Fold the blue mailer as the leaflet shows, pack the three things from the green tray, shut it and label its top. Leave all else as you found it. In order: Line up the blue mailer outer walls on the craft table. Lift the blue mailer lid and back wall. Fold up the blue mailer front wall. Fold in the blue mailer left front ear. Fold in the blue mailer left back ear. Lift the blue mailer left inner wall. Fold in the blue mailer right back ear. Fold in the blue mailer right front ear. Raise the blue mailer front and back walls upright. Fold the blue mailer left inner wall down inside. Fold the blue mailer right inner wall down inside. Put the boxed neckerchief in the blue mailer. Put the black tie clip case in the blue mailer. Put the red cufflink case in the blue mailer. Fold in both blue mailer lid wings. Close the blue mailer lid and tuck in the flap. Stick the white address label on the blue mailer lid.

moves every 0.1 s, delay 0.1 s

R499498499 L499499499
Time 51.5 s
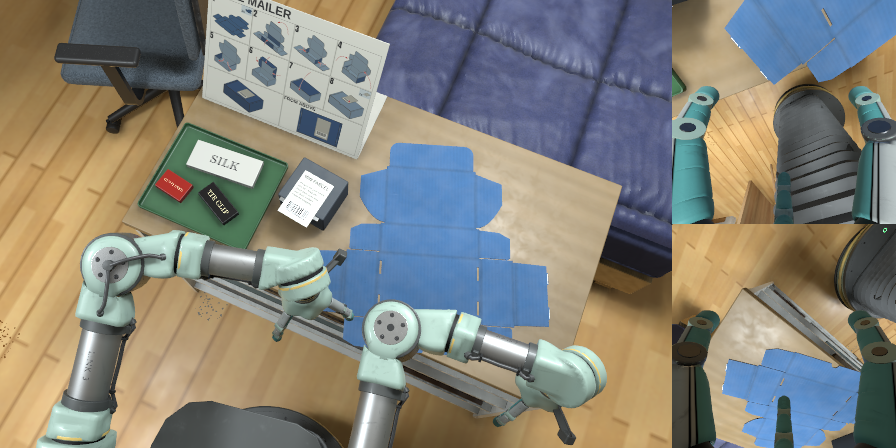C570 R582793270500600500403500524142t500418647i571541647m429541647e516744288 L479786308500600500597500476142t500582647i571459647m429459647e409721310

R499496499 L499496499
R499489499e500493500 L499490499e501493500
R499483499e500487500 L499483499e501486500
R499479499e500483500 L499480499e501482501
R499485499 L498485499
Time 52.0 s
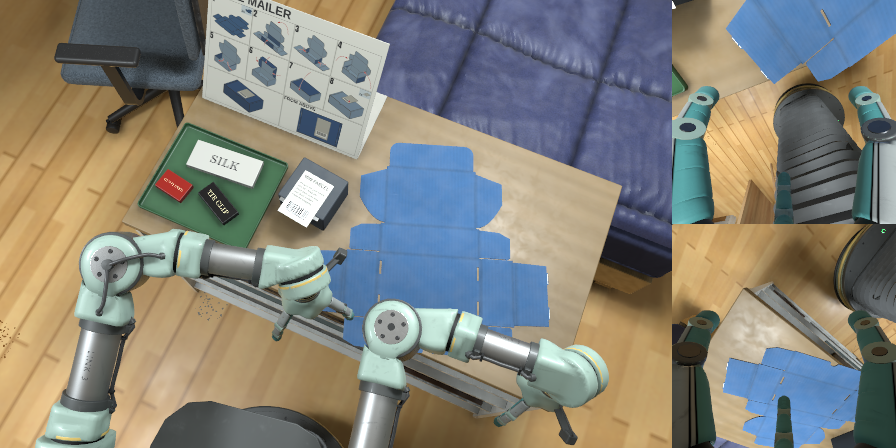C570 R582790270500600499403500524142t500418647i571541647m429541647e516742288 L479784308500600500597500476142t500582647i571459647m429459647e409719309

hold
hold
hold
hold
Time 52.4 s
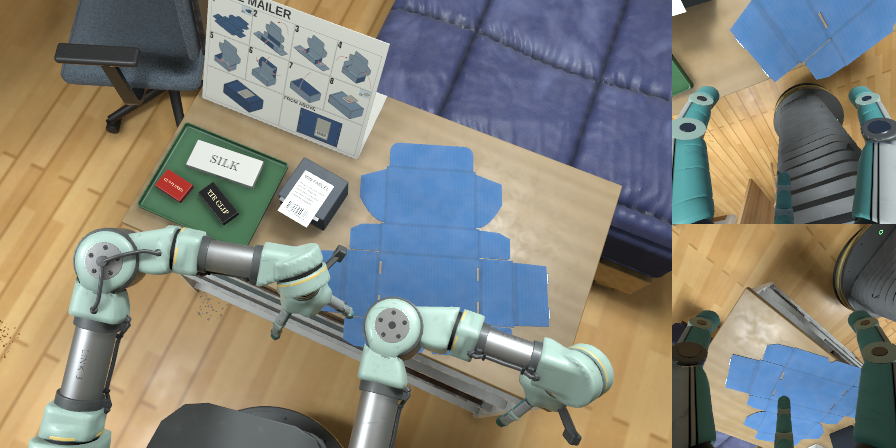C570 R582787270500600499403500524142t500418647i571541647m429541647e516738288 L479781308500600500597500476142t500582647i571459647m429459647e409715310

L499498499
hold
B500499501
B497493504
B493483510
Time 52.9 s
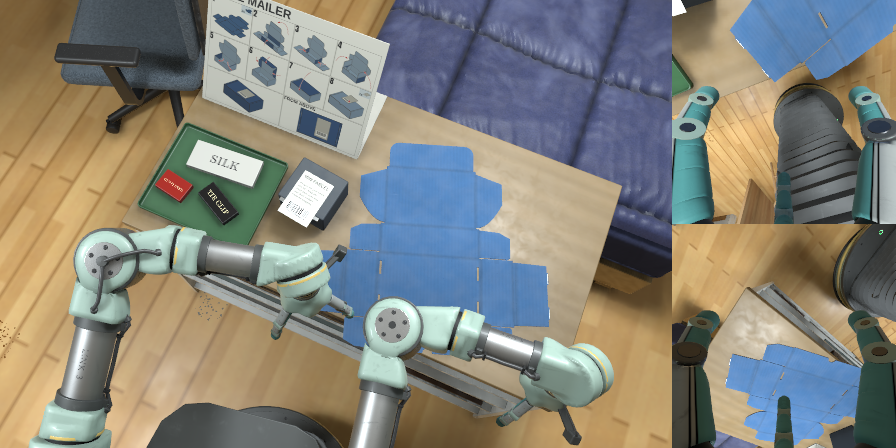C570 R582787270500600499403500524142t500418647i571541647m429541647e516738287 L479781308500600500597500476142t500582647i571459647m429459647e409715309

B488471517
B485460523
B481451529
B479444533
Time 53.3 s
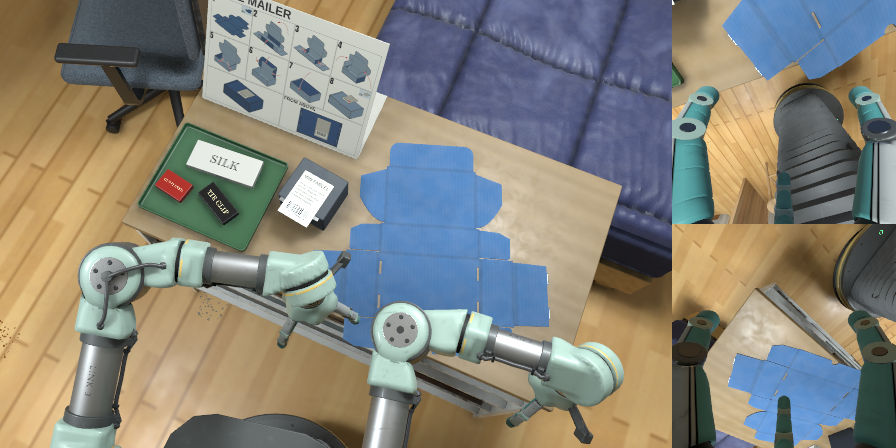C570 R588786270500600499402500520142t500418647i571541647m429541647e521738284 L483781304500600500598500480142t500582647i571459647m429459647e414715301

B477439536
B477437537
B477438537
B478440535
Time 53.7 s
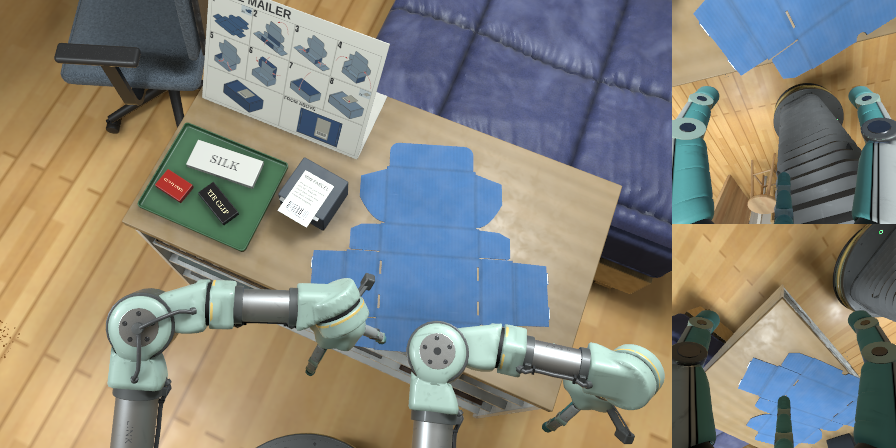C570 R605787270500600499400500508142t500418647i571541647m429541647e538738276 L497781291500600500600500492142t500582647i571459647m429459647e429715279

B479445532
B481452528
B485461523
B489472517
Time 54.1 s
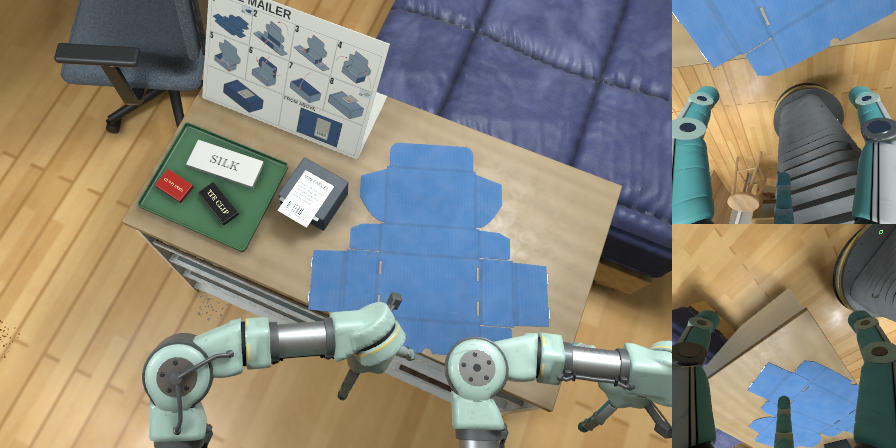C570 R618787271499600499400499499142t500418647i571541647m429541647e550738271 L509781282500600500600500501142t500582647i571459647m429459647e441715265

B494484510
hold
hold
hold
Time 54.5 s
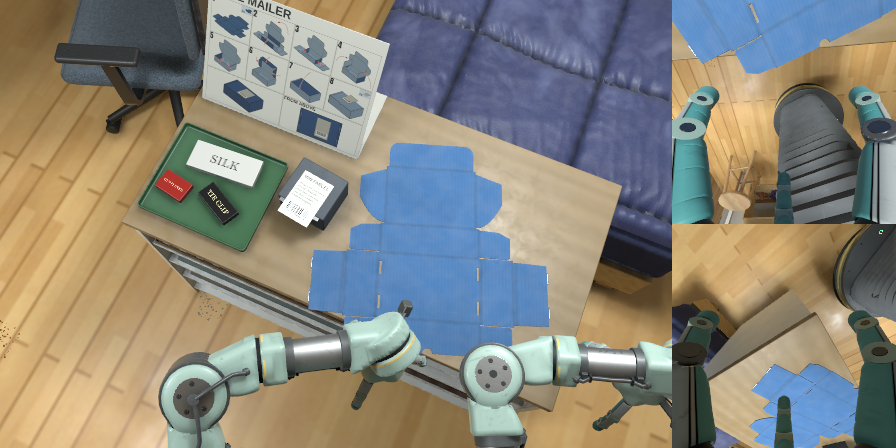C570 R621787272500600499400500497142t500418647i571541647m429541647e551738270 L511781281500600500600500503142t500582647i571459647m429459647e443715263

hold
hold
R501499498
hold
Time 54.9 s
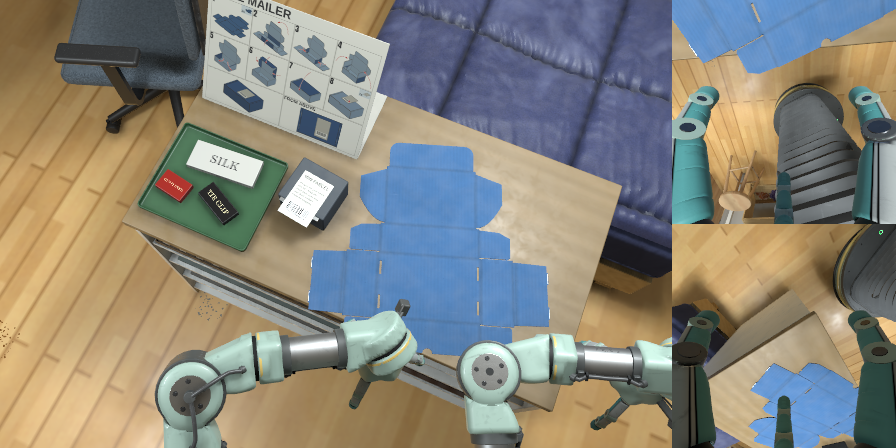C570 R621787272500600499400500497142t500418647i571541647m429541647e552738271 L511781281500600500600500503142t500582647i571459647m429459647e443715263

hold
hold
R500498498
R501499497498501499500
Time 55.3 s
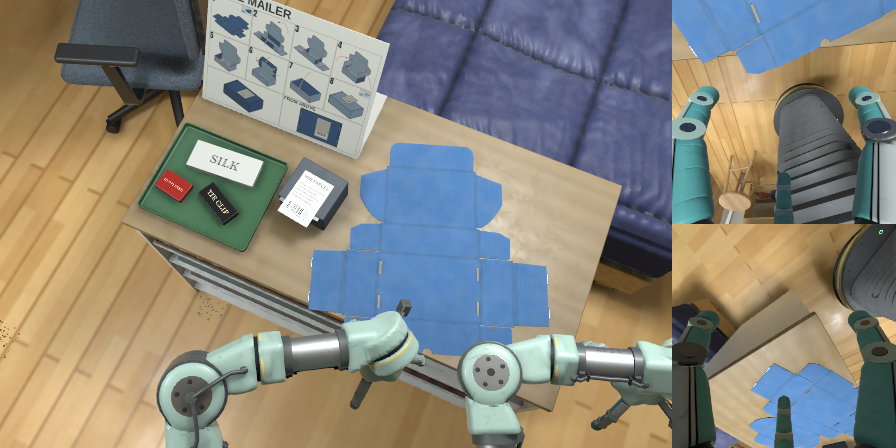C570 R621787272500600499400500497142t500418647i571541647m429541647e552738271 L511781281500600500600500503142t500582647i571459647m429459647e443715263

R503500494496502499500
R504502491493503498500
R506502488491504497500
R508503484488505495500
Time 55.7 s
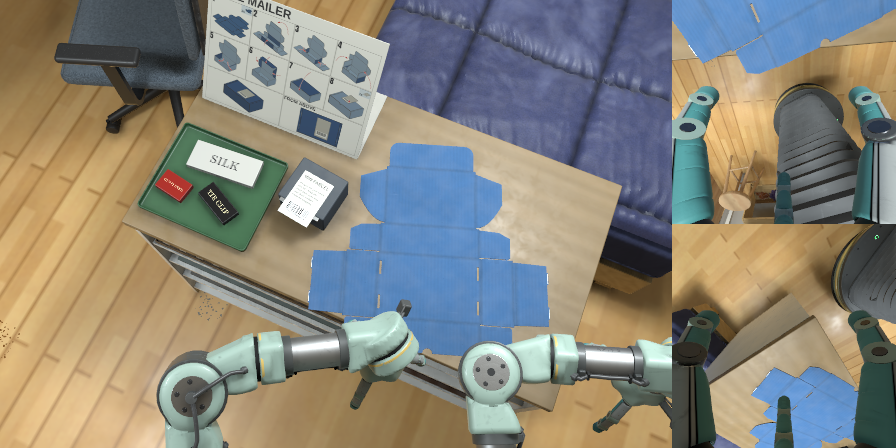C570 R622787270501600494400501499142t500418647i571541647m429541647e553741271 L511781281500600500600500503142t500582647i571459647m429459647e443715263

R510502481485506494500
R513501478482507492500
R515500475480508490500
R516498473477509488500
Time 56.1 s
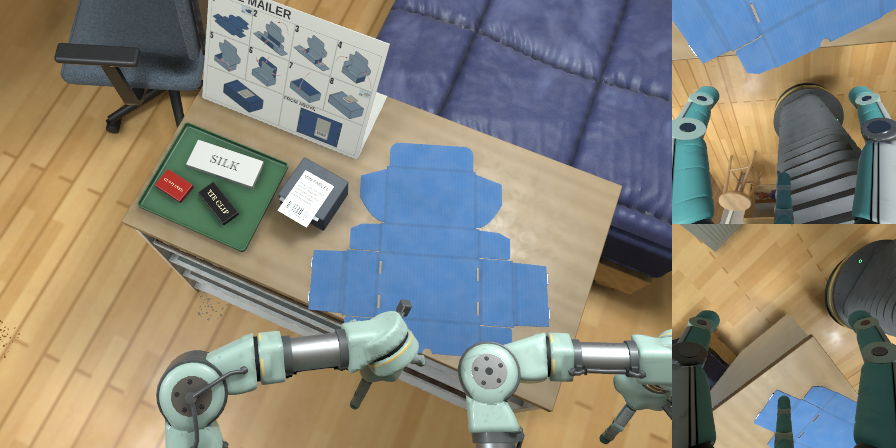C570 R626788264506598479400507505142t500418647i571541647m429541647e554745271 L511781281500600500600500503142t500582647i571459647m429459647e443715263

R517495471475510486500
R519491471472510483500
R520486471470510480500
R520481473468509476500
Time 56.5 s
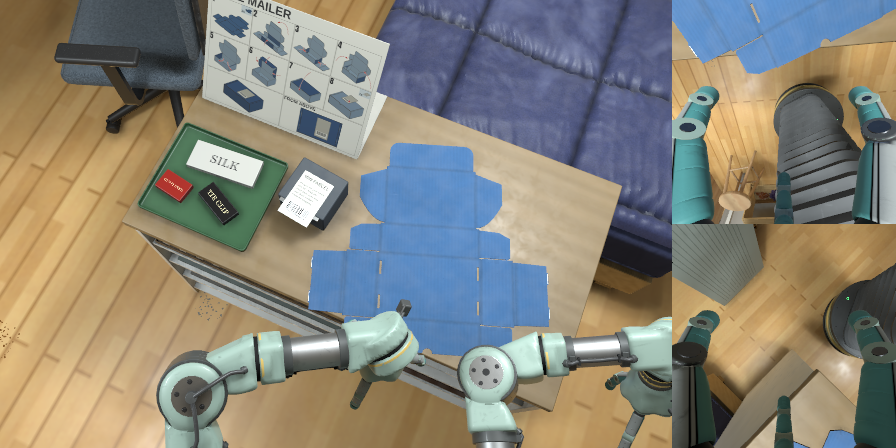C570 R632787254517586451404525511142t500418647i571541647m429541647e556756270 L511781281500600500600500503142t500582647i571459647m429459647e443715263

R520475477466509472500e509542490
R519470482465507468500e510544488
R517464491464504464500e511546485
R515459503462499460500e512548482
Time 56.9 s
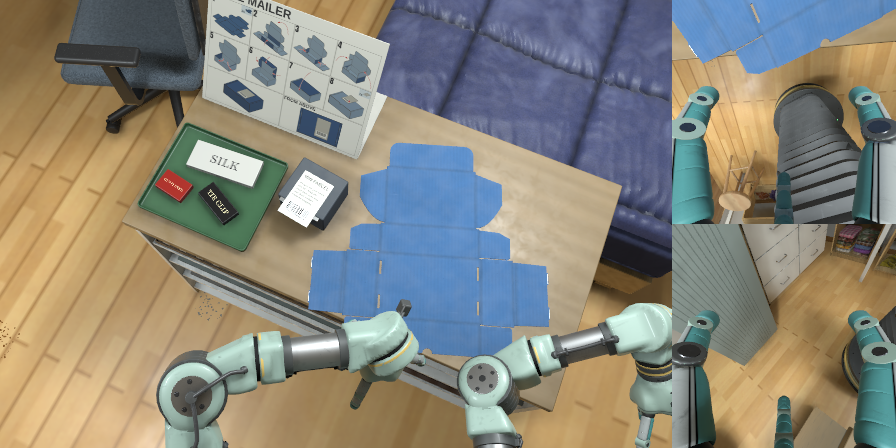C570 R640779245532553421418557505142t500418647i571541647m429541647e559770267 L511781281500600500600500503142t500582647i571459647m429459647e443715263

R513455520461493456500e513548479
R511454541462484454500e515547476
R508457564464473456500e515542477
R506463585469464463500
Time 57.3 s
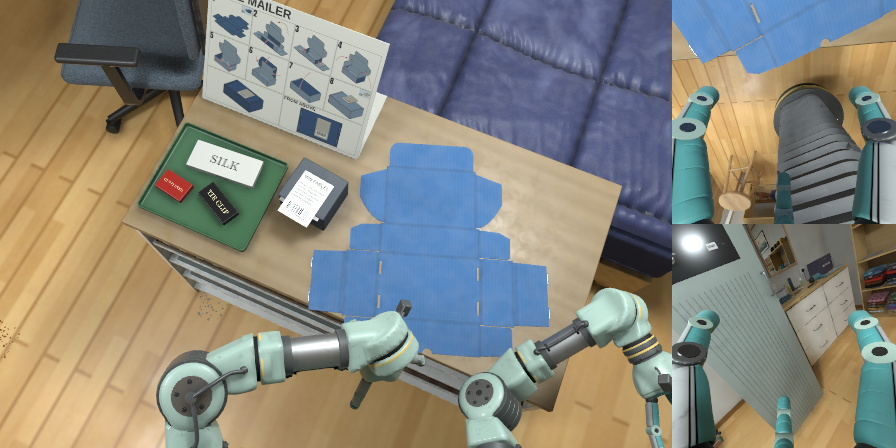C570 R645763250549494413455584469142t500418647i571541647m429541647e563786261 L511781281500600500600500503142t500582647i571459647m429459647e443715263

R502471599474457473500
R498479607478454484500
R493486610481454493500e506502498
R485491612482454498500e504497502
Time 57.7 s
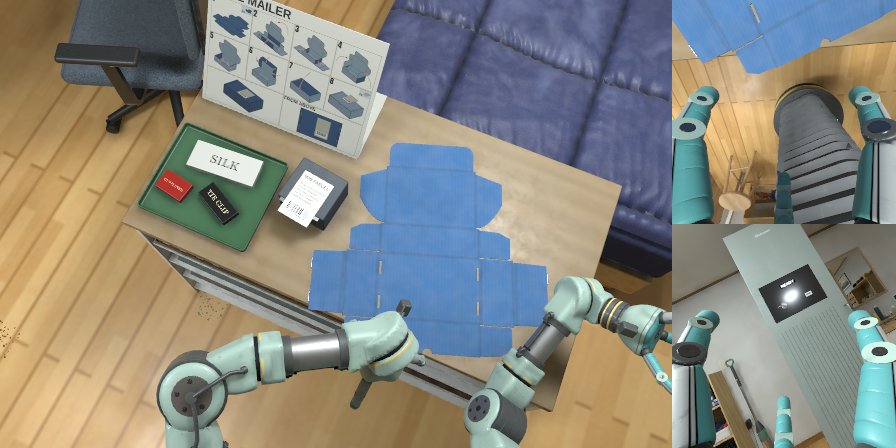C570 R648751283570448450509575434142t500418647i571541647m429541647e567795255 L511781281500600500600500503142t500582647i571459647m429459647e443715263

R476494613483454501500e503492505
R465498614483454503500e500489507
R452501614481454503500e499486509
R439504611479455500500e499484510
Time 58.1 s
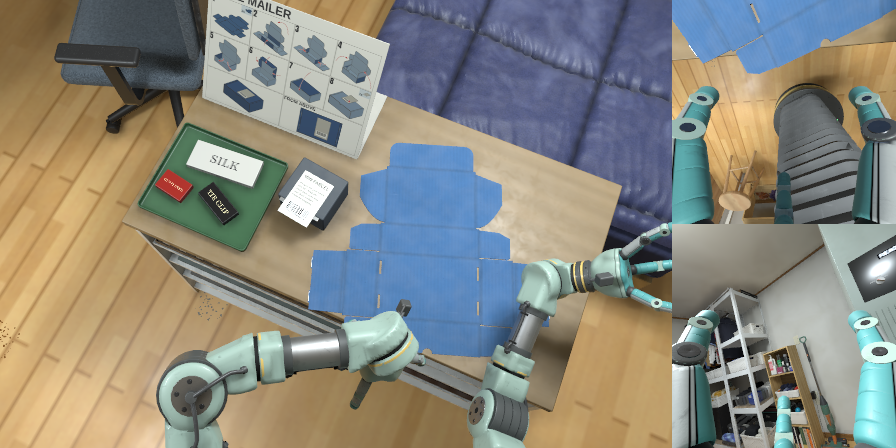C570 R639750328581443510549559436142t500418647i571541647m429541647e568792257 L511781281500600500600500503142t500582647i571459647m429459647e443715263

R426505607474457494500e501482511
R421503595467466480500e507479511
R437497568467481465500e515479509
R462490536473497456500e520482506
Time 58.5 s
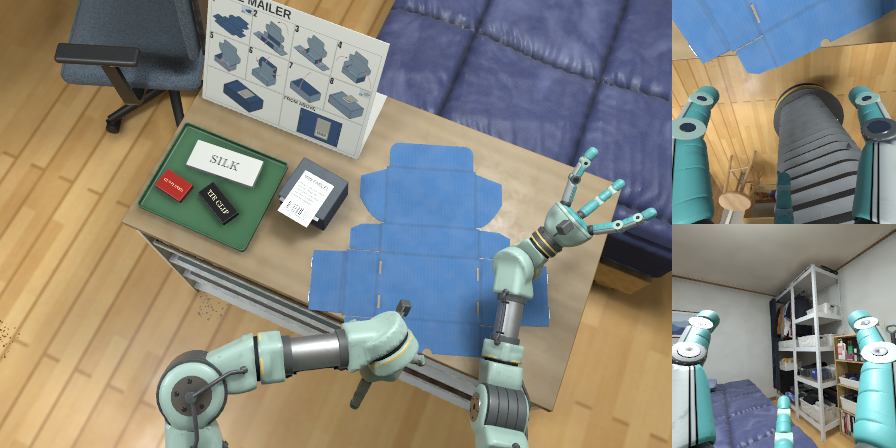C570 R618752361564447556577539450142t500418647i571541647m429541647e568788259 L511781281500600500600500503142t500582647i571459647m429459647e443715263

R483484512482507455500e522486504
R492482500489511456500e521487502
R493483496492511457500e520489503
R491487496493510457500e519489503
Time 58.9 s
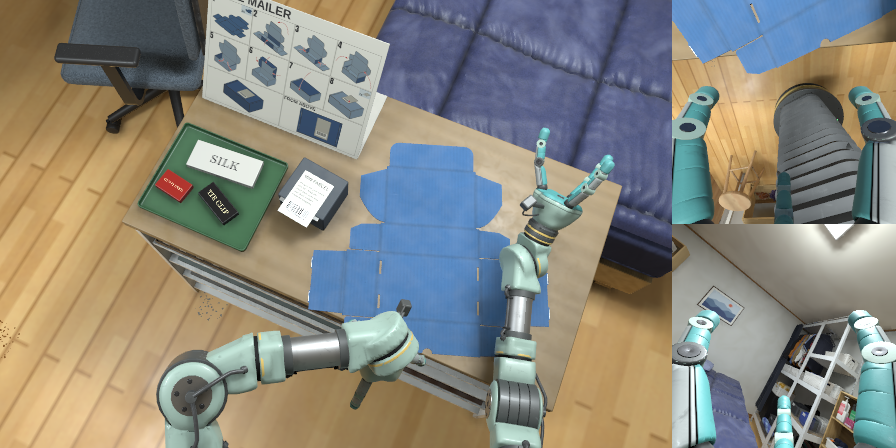C570 R607749371533437570579478443142t500418647i571541647m429541647e576784260 L511781281500600500600500503142t500582647i571459647m429459647e443715263

R488492497494509457500e519488501
R486498498494508458500e519487501
R485504499494507459500e518486500
R485509499493506459500e517488500
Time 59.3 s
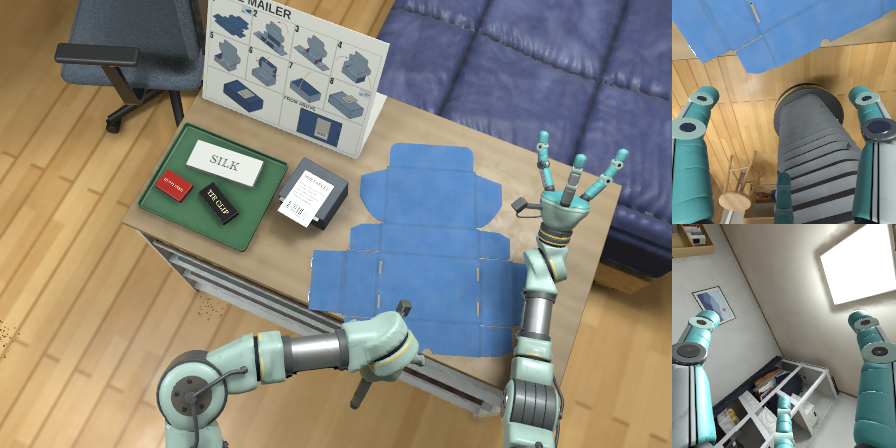C570 R603747372507432573552440439142t500418647i571541647m429541647e582781260 L511781281500600500600500503142t500582647i571459647m429459647e443715263

R485515499493505460500e517488500
R485520499492503460500e516488499
R486525499492502462500e516487498
R487529498491500463500e515488499
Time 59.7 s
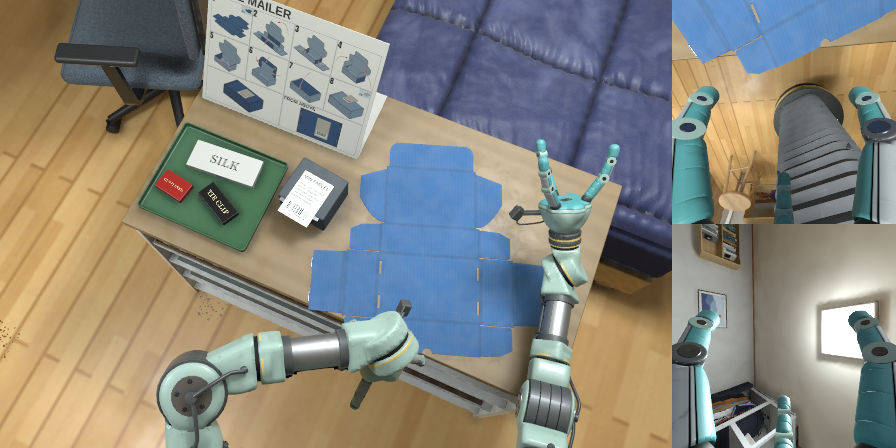C570 R598754373482441579514419443142t500418647i571541647m429541647e588779259 L511781281500600500600500503142t500582647i571459647m429459647e443715263

R487532497490499464500e514488500
R488533496490497465500e513487500
R488533495489495466500e512485501
R488533494488494467500e511485503
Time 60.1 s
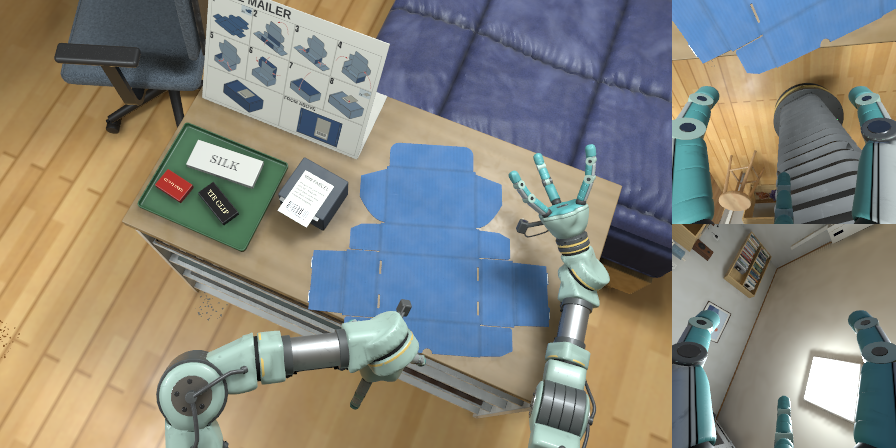C570 R593766373460463584480415452142t500418647i571541647m429541647e593775258 L511781281500600500600500503142t500582647i571459647m429459647e443715263

R488531493487493469500e509483504
R489530492487492470500e507480503
R490528491486491472500e506477503
R493526490485491473500e505477504
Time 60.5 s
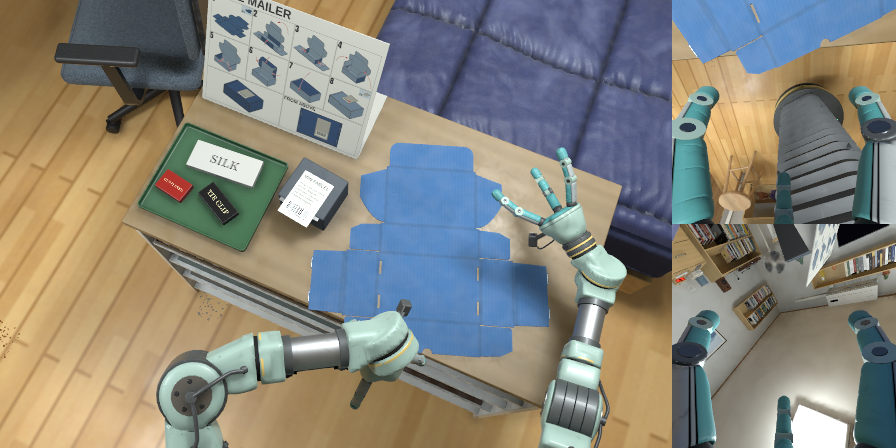C570 R590777372446488583456419460142t500418647i571541647m429541647e595772258 L511780281500600500600500503142t500582647i571459647m429459647e443715263

R496522489484492474500e503477504
R499519488484494475500e501479506
R503516488483495476500e499478504
R507513487484497478500e500477506
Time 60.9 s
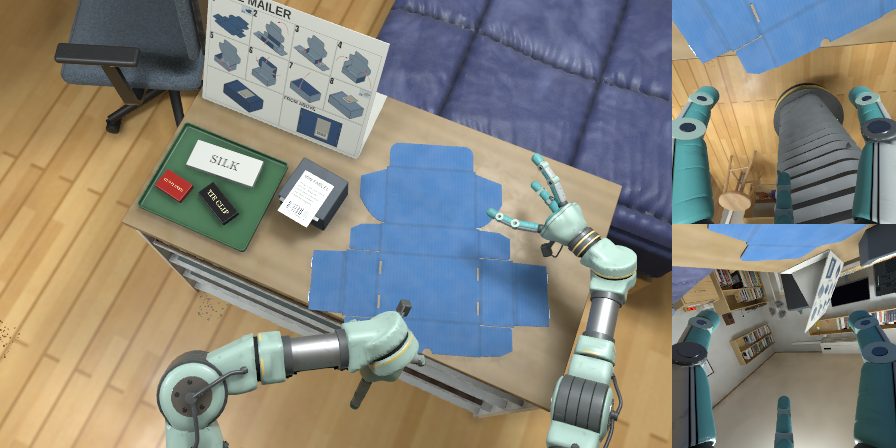C570 R589788370440525576434432470142t500418647i571541647m429541647e597763260 L511780281500600500600500503142t500582647i571459647m429459647e443715263

R511512487484498479500e498478504
R515508487485500480500e499478503
R517506487486501481500e498480503
R519503487488502483500e499481502
